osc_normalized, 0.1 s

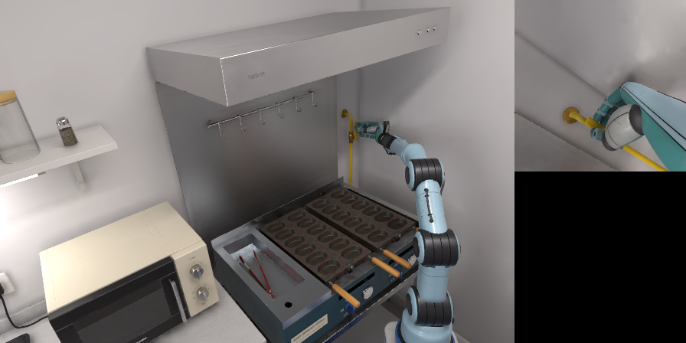R 1087 193 1185, 42 91 0, 91 -42 0, 12, tips 18 41 147, 25 71 149, 5 72 149, -15 70 145, -33 71 130. Camera -685 300 1862, 86 23 -45, 19 -97 -12

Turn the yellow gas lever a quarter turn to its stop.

[-0.014, 0.017, -0.002, -0.064, -0.063, -0.001, 1.00, -0.002, -0.016, 0.006, 0.003, 0.008, 0.001, 0.000, 0.000, 0.000, 0.000, 0.000, 0.000, 0.000, 0.000, 0.000]
